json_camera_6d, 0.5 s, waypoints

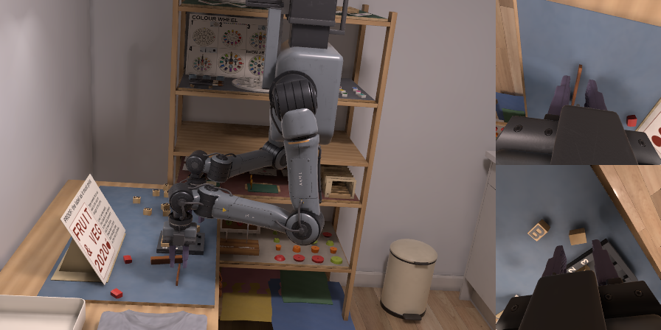R -189 185 1973, -8 94 33, 89 22 -41, 42. L -204 288 1633, -7 94 33, -100 -6 -6, 26. Base. Camera 920, 8 -94 -33
{"right": {"position": [-0.189, 0.185, 1.973], "rotation": [0.455, -0.264, 0.851, 0.887, 0.217, -0.407], "gripper": 0.042}, "left": {"position": [-0.204, 0.288, 1.633], "rotation": [0.041, 0.336, -0.941, -0.996, -0.056, -0.063], "gripper": 0.026}, "base": [0.000, 0.000, 0.000]}

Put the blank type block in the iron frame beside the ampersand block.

{"right": {"position": [-0.192, 0.219, 1.983], "rotation": [0.458, -0.265, 0.849, 0.886, 0.215, -0.411], "gripper": 0.042}, "left": {"position": [-0.204, 0.288, 1.633], "rotation": [0.041, 0.336, -0.941, -0.996, -0.056, -0.063], "gripper": 0.026}, "base": [0.000, 0.000, 0.000]}
